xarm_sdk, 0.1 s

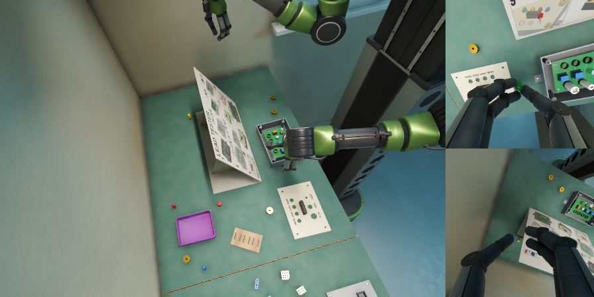R 333 -428 347, 0 -1 -100, -35 94 0, 18, tips 0 -18 146, 12 17 146, -12 17 146. L 289 60 115, 5 6 -100, -48 -88 -7, 1, tips 0 9 145, 12 -13 147, -12 -5 145. Base. Camera 592 390 926, -12 -51 -85, -92 38 -9
right.set_servo_cartesian([332.7, -428.3, 347.2, -179.7, -0.1, -159.2])
right.set_gripper_position(121)
right.move_thumb(0.0, -18.2, 145.5)
right.move_index(11.5, 17.0, 146.1)
right.move_middle(-11.5, 16.9, 146.4)
left.set_servo_cartesian([289.1, 59.6, 114.6, -175.9, -0.8, -28.5])
left.set_gripper_position(7)
left.move_thumb(0.0, 9.3, 145.4)
left.move_index(11.5, -12.8, 147.0)
left.move_middle(-11.5, -4.7, 145.2)
base.move(0.0, 0.0, 0.0)

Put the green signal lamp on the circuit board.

right.set_servo_cartesian([333.7, -428.3, 346.8, -179.8, -0.2, -159.2])
right.set_gripper_position(120)
right.move_thumb(0.0, -17.3, 145.1)
right.move_index(11.5, 17.6, 146.1)
right.move_middle(-11.5, 16.6, 146.5)
left.set_servo_cartesian([271.8, -16.0, 108.0, -175.7, -0.6, -35.5])
left.set_gripper_position(0)
left.move_thumb(0.0, 5.8, 144.1)
left.move_index(11.5, -7.5, 145.3)
left.move_middle(-11.5, -5.2, 145.8)
base.move(0.1, 0.1, 0.0)
